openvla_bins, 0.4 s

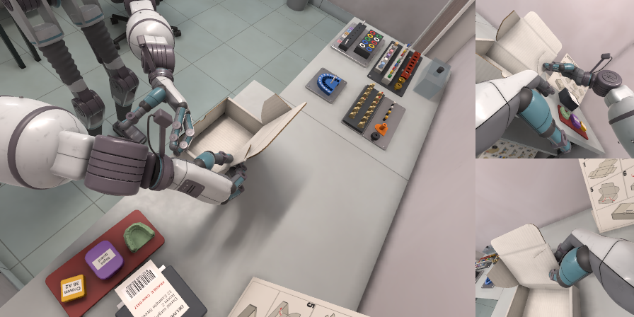R -14 11 614, 37 -31 88, 70 72 -4, 5, tips 21 46 152, 30 71 154, 6 72 153. L -205 -57 661, -40 84 -37, -92 -38 12, 118, tips 22 12 152, 30 -123 156, 6 -129 155. Base. Camera 1498, 18 -50 -85

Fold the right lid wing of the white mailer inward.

120 127 127 127 122 121 24 128 123 128 128 132 127 128 133 128 128 128 128 128 128 128 251 128 128 128 128 128 128 127 129 127 128 128 128
